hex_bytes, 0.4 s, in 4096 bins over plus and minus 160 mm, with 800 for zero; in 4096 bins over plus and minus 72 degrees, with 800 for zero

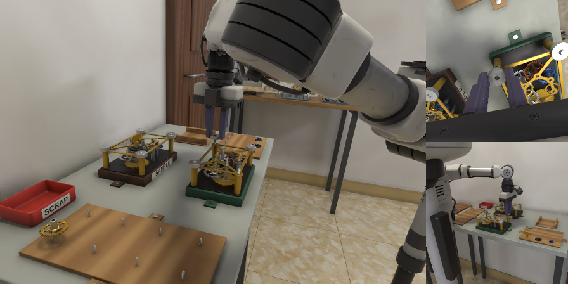R 18 199 643, -1 100 0, 91 1 -41, 24. Base. Camera 294, 2 33 94, 100 -6 0

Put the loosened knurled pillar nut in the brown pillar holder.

96B7B2770803807A84D2B800800800
